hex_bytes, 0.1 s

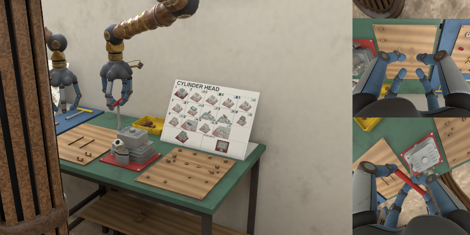R -247 573 1652, 0 100 0, -28 0 -96, 103, tips 0 -61 178, 15 0 178, 0 62 178, -13 0 178. L -494 618 1709, 0 100 0, -96 0 -28, 46, tips 0 33 179, 33 0 179, 0 -33 179, -33 0 179. Base. Camera 807, 0 36 93, 100 0 0

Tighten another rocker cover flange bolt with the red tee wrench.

7FA8038037FA80080E8C7800800800800800800800800800800800800800800800800800800C35800800800800800800800800800800800800800800800
